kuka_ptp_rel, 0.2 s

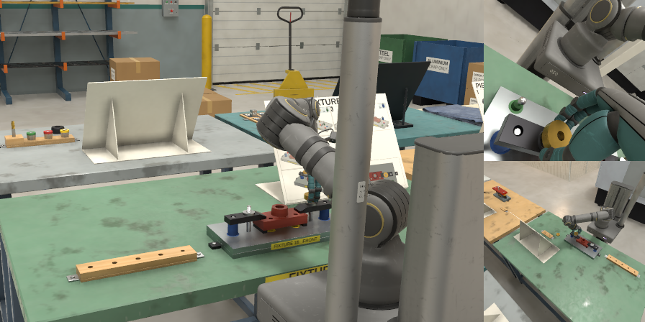R joints 152 -59 106 81 43 115 157, 412 -87 91, 0 0 -100, -91 41 1, 32, tips 15 16 105, 20 60 106, 5 61 106. Torso joints 524. Base. Camera -764 694 578, 86 -43 -28, -44 -90 2

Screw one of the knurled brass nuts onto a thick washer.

PTP_REL {A1 -5.73, A2 2.17, A3 1.10, A4 2.48, A5 -10.29, A6 -7.13, A7 -15.08}
GRIP(36.3)
SET_thumb({thumb_x 0.6, thumb_y -3.8, thumb_z 0.2})
SET_index({index_x 0.0, index_y 3.8, index_z 0.2})
SET_middle({middle_x 0.1, middle_y 2.2, middle_z -0.1})
SET_torso({t1 0.9})
